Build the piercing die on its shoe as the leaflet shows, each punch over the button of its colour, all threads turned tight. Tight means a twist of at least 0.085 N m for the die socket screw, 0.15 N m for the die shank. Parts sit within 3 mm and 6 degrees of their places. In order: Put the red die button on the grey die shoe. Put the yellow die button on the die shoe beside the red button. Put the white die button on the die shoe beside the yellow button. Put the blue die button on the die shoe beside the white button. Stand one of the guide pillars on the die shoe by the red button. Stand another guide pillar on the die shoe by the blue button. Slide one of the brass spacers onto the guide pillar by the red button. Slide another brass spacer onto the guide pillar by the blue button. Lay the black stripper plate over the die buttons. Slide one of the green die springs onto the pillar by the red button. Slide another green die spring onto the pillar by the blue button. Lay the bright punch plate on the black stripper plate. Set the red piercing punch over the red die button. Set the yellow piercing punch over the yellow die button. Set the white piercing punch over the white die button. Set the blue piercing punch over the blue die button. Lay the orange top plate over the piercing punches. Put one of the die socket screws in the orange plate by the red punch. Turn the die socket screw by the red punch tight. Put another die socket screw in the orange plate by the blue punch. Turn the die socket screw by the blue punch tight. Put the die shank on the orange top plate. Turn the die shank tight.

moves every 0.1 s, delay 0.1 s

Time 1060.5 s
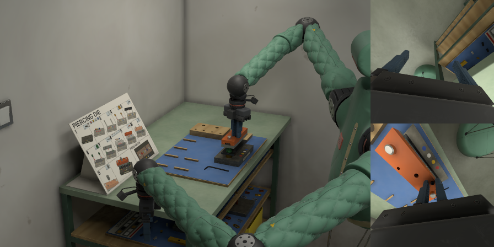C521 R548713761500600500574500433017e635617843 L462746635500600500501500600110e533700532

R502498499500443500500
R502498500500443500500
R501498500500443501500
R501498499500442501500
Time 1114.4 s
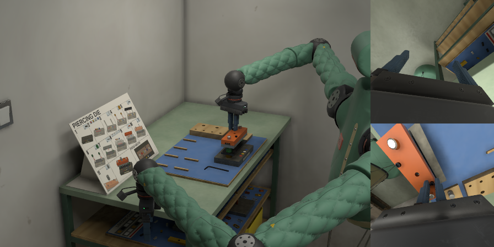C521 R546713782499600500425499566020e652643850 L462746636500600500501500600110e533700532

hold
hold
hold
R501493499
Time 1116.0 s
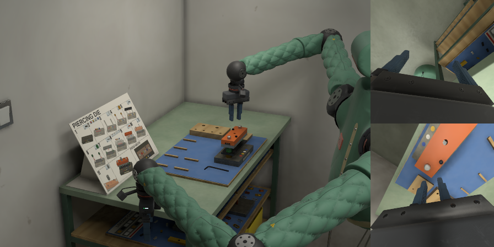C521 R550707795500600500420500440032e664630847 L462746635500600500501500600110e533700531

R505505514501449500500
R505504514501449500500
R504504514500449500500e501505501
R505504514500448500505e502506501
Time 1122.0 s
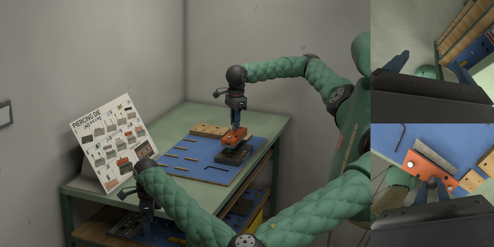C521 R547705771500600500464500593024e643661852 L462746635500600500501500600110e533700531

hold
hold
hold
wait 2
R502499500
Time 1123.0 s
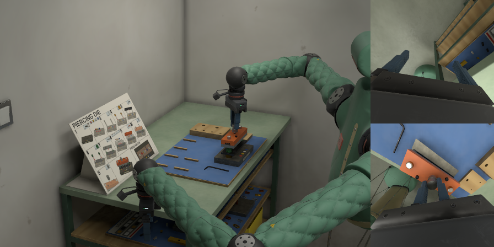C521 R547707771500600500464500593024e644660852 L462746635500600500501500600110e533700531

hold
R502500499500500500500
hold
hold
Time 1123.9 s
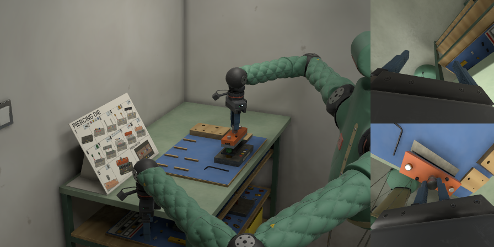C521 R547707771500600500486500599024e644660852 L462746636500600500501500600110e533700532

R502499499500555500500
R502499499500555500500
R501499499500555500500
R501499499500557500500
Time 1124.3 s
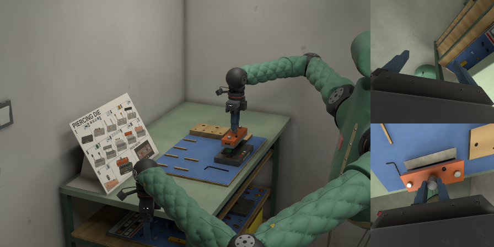C521 R547707771500600500563500578024e644660852 L462746635500600500501500600110e533700531

R501499499500555500500
R502499499500556500500
R502499499500555500500
R501498499500555500500
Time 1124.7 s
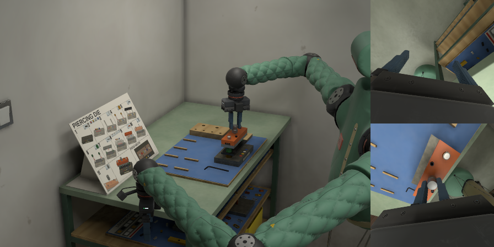C521 R547707771500600500600500508024e644660852 L462746636500600500501500600110e533700531

R501498499500556500500
R501498499500556500500
R502498499500555500500
R502498499500557500500
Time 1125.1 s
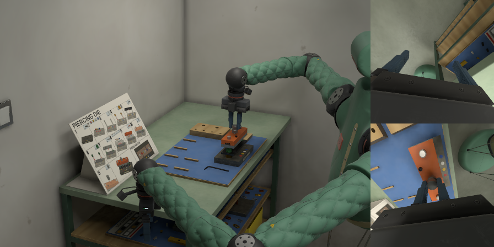C521 R547707771500600500574500432024e644660852 L462746636500600500501500600110e533700531

R501498499500556500500
R501498499500555500500
R501498499500556500500
R501498499500556500500
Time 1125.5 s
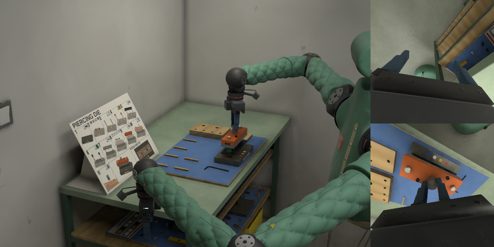C521 R547708771500600500500500400024e644660852 L462746635500600500501500600110e533700531

R501498499500555500500
R502498499500555500500
R502498499500557500500
R501498499500557500500
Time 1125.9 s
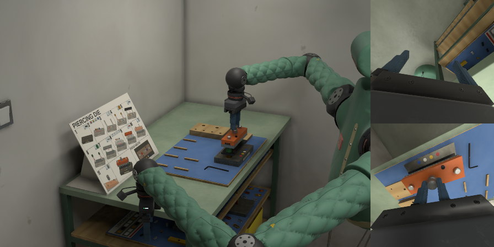C521 R547708771500600500436500424024e644660852 L462746635500600500501500600110e533700531

R501498499500556500500
R501498499500556500500
R501498499501556500500
R502499499501555500510
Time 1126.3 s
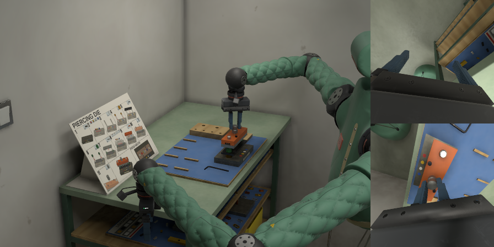C521 R547708771500600500400500496024e644660852 L462746636500600500501500600110e533700531

R502499499500523501508
R502499499500480500500
R501498500500453500500
R501498500500446500500
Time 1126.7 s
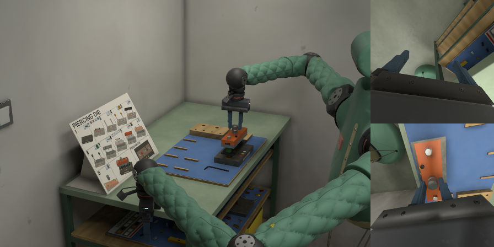C521 R547708771500600500403500526032e644660852 L462746635500600500501500600110e533700531

R501498500500446500500
R501498499500446500500
R501498499500446500500
R501499499500445500500
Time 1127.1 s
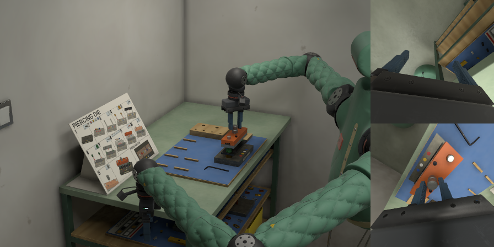C521 R547708771500600500414500450032e644659852 L462746635500600500501500600110e533700531

R501499499500445500500
R501498499500446500500
R502498500501445500500
R502498500501444500500
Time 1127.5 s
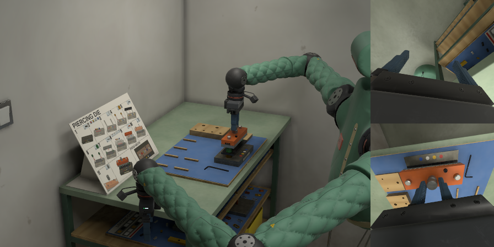C521 R547708771500600500487500401032e644660852 L462746635500600500501500600110e533700531

R501498499500446500500
R501499499500445500500
R501499499500446500500
R501498499500445500500
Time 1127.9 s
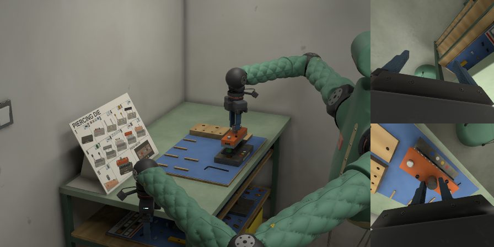C521 R547708771500600500554500416032e644660852 L462746635500600500501500600110e533700531

R501498499500445500500
R502499499500446500500
R502499499500445500500
R501498500500445500500
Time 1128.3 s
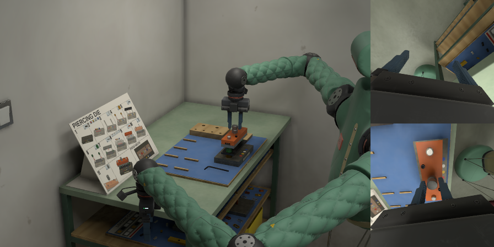C521 R547708771500600500600500490032e644660852 L462746635500600500501500600110e533700531

R501498500500444500500
R501498499500445500500
R501498499500446501500
R501499499500446501500
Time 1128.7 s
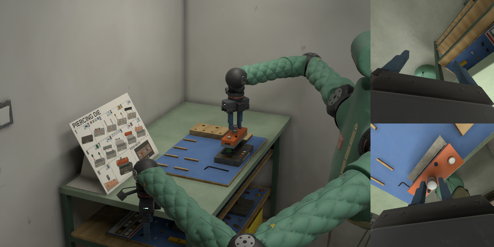C521 R547708771500600500575500566032e644660852 L462746635500600500501500600110e533700531

R502499500500445500500
R502498499500445500500
R501498499500446500500
R501498499500445500500
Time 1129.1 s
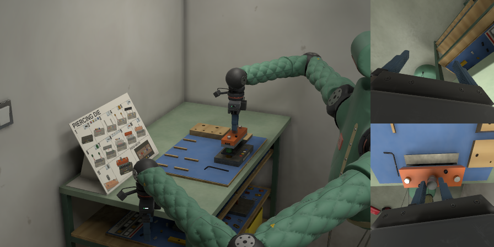C521 R547708771500600500505500600032e644659852 L462746635500600500501500600110e533700531

R501498500500451500500
R501498500500471501500
hold
hold
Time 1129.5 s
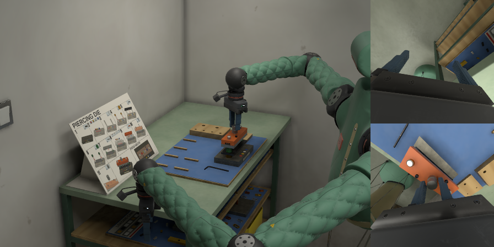C521 R547708771500600500450500587032e644659852 L462746636500600500501500600110e533700531

R502499499500500500500
hold
R501498499500505500468
R501498499500525500500
R501498499500544500500
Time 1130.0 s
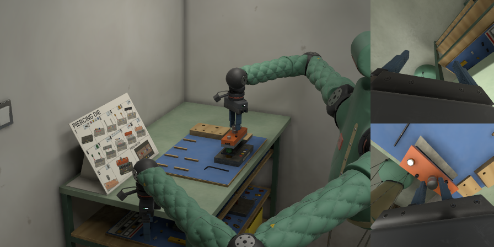C521 R547708771500600500456500590032e644659852 L462746635500600500501500600110e533700531

R501499499500552500500
R501499499501555500500
R502499499501554500500
R501499499500555500500
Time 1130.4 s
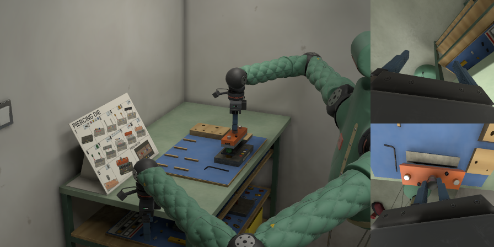C521 R547708771500600500531500595024e644659852 L462746636500600500501500600110e533700531

R501499499500555500500
R502499499500554500500
R502499499500555500500
R501499499500555500500
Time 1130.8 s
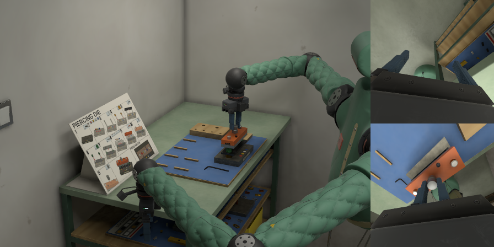C521 R547708771500600500590500544024e644659852 L462746635500600500501500600110e533700531

R501499499500555500500
R501499499500554500500
R502499499500555500500
R502499499500554500500
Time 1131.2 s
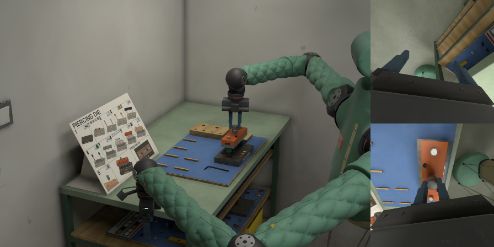C521 R547708771500600500594500465024e644659852 L462746635500600500501500600110e533700531

R502499499500554500500
R501499499500555500500
R501499499500555500500
R501499499500554500500
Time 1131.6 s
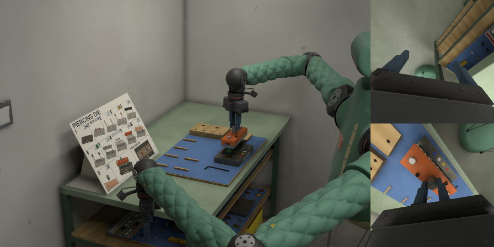C521 R547708771500600500548500412024e644659852 L462746635500600500501500600110e533700531

R502499499500555500500
R502499499500555500500
R502499499500554500500
R501499499500555500500
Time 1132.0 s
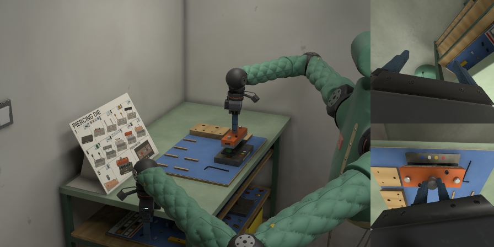C521 R547708771500600500461500408024e644659852 L462746635500600500501500600110e533700531

R501499499500554500500
R501499499500555500500
R502499499500556500500
R502499499500555500500
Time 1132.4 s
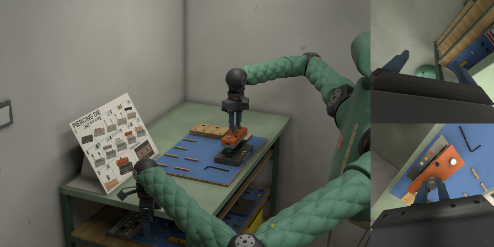C521 R547708771500600500407500464024e644659852 L462746636500600500501500600110e533700531

R502499499500555500500
R501499499500554500500
R501499499500531500510
R501498499500487500507
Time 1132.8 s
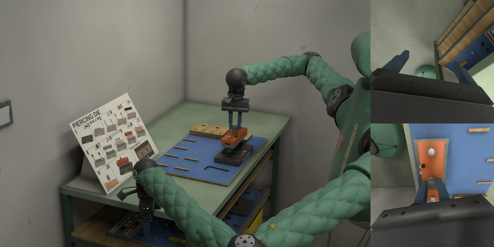C521 R547708771500600500408500539024e644659852 L462746635500600500501500600110e533700531

R502498499500457500500
R502498500500446500500
R501499500500445500500
R501499500500446500500
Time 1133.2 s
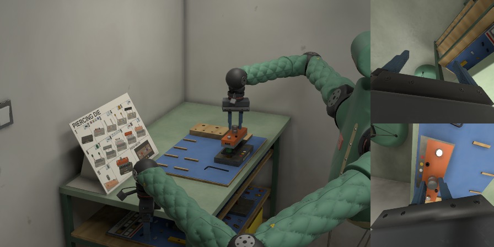C521 R547708771500600500402500481031e644659852 L462746635500600500501500600110e533700531

R501498499500445500500
R501498499500445500500
R501498499500445500500
R502499500500445500500
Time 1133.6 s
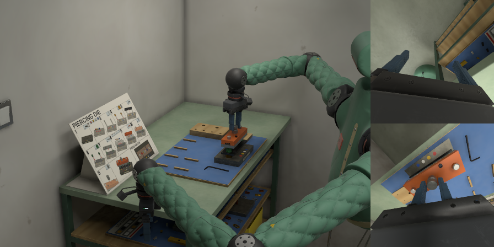C521 R547708771500600500446500416031e644659852 L462746635500600500501500600110e533700532

R502499500500446500500
R501498499500445500500
R501498499500446501500
R501498500500446501500
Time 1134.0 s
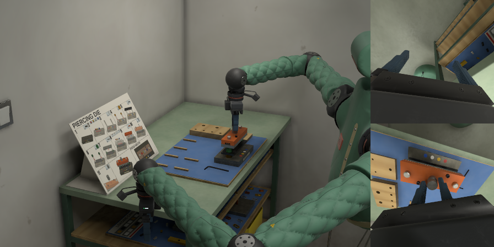C521 R547708771500600500523500403031e644659852 L462746635500600500501500600110e533700531

R502498500501445500500
R502499499501446500500
R501499499500446500500
R501498499500445500500
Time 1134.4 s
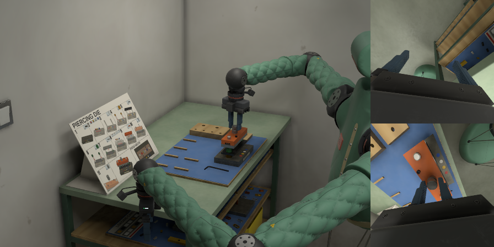C521 R547708771500600500586500449031e644659852 L462746635500600500501500600110e533700531

R501498499500445500500
R502499500500446500500
R502499500500445500500
R501498499500446500500
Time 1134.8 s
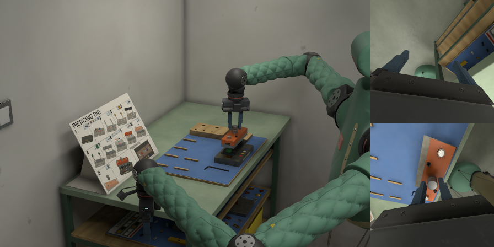C521 R547708771500600500597500526031e644658852 L462746636500600500501500600110e533700532

R501498499500444500500
R501498500500445501500
R502498500500446501500
R502498499500446500500
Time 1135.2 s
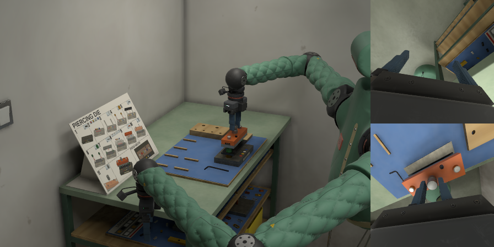C521 R547708771500600500546500589031e644658852 L462746636500600500501500600110e533700532

R501499499500447500500
R501499499500446500500
R501498500500448500500
R501498499500466500500
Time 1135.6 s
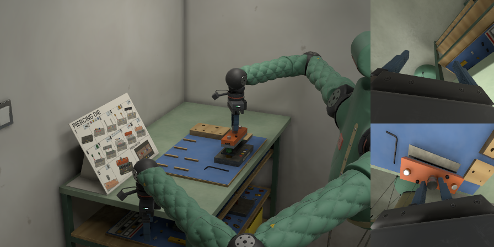C521 R547708771500600500470500595031e644659852 L462746635500600500501500600110e533700532

hold
R502499499500498501500
hold
hold
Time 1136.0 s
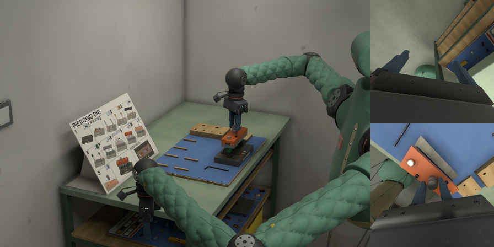C521 R547708771500600500450500587031e644658852 L462746636500600500501500600110e533700532

R501498500500522500469
R501498500500545500500
R501498499500554500500
R501499499500554500500
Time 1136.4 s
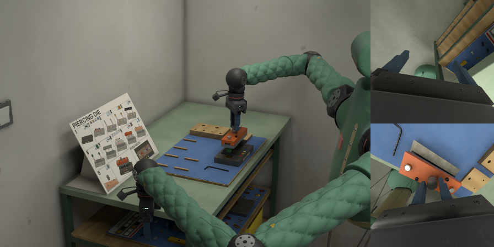C521 R547708771500600500490500599024e644658852 L462746635500600500501500600110e533700532

R501499499500555500500
R501499499500555500500
R501499499500554500500
R501499500500555500500
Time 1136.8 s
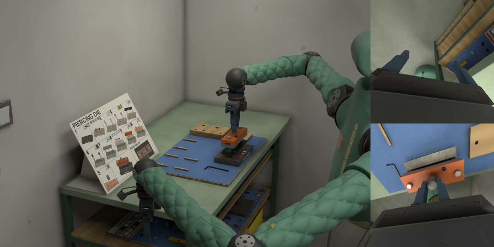C521 R547708771500600500565500576024e644659852 L462746635500600500501500600110e533700532

R502499500500554500500
R502499500500554500500
R502499500500555500500
R501499500500555500500
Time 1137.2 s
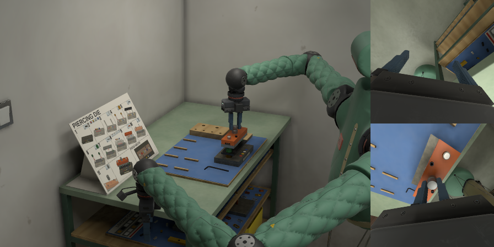C521 R547708771500600500600500507024e644658852 L462746635500600500501500600110e533700531

R501499500500555500500
R502498500500554500500
R502498499500554500500
R502499499500554500500
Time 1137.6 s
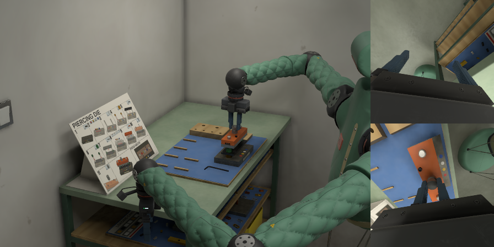C521 R547708771500600500574500432024e644658852 L462746635500600500501500600110e533700532

R502498500500555500500
R502499500500555500500
R502499499500554500500
R502499499500555500500
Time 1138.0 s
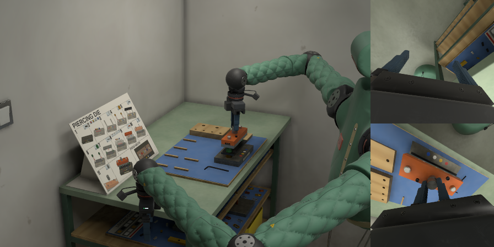C521 R547708771500600500503500400024e644658852 L462746635500600500501500600110e533700531

R502499499500555500500
R502499499500554500500
R502499499500555500500
R502499499500555500500
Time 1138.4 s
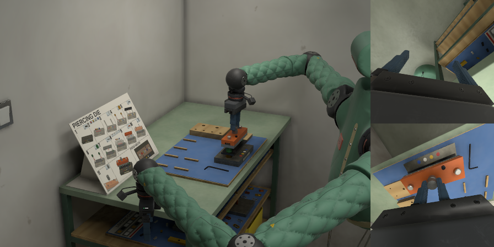C521 R547708771500600500437500422024e644658852 L462746636500600500501500600110e533700532

R501499499500555500500
R501499499500555500500
R502499499500554500500
R502499499500555500500
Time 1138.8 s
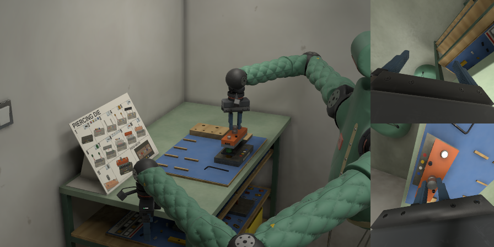C521 R547708771500600500400500501024e644658852 L462746636500600500501500600110e533700531

R501499499500535500510
R501498499500492500508
R501498499500459500500
R501499499500446500500
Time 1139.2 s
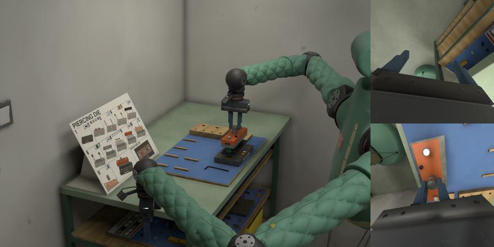C521 R547708771500600500405500532033e644658852 L462746635500600500501500600110e533700531

R502499500500444500500
R502498500500445500500
R502498500500445500500
R501498499500446500500
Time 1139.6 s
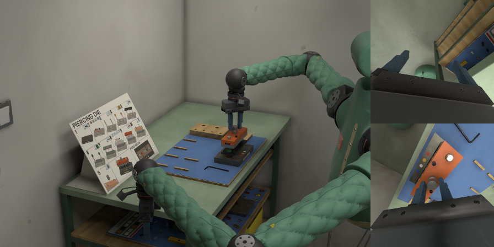C521 R547708771500600500416500445032e644658852 L462746635500600500501500600110e533700531

R501498499500446500500
R501498500500446500500
R502499500500445500500
R502499499500446500500
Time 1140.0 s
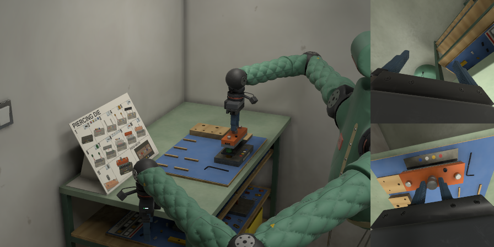C521 R547708771500600500482500402032e644658852 L462746636500600500501500600110e533700532

R501498499500447500500
R501498500500445500500
R501498500500445500500
R502498499500445500500
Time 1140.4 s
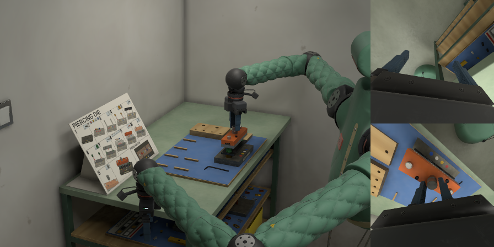C521 R547708771500600500549500413032e644658852 L462746635500600500501500600110e533700531

R502498499500445500500
R502499500500444501500
R501499500500445501500
R501498499501445500500
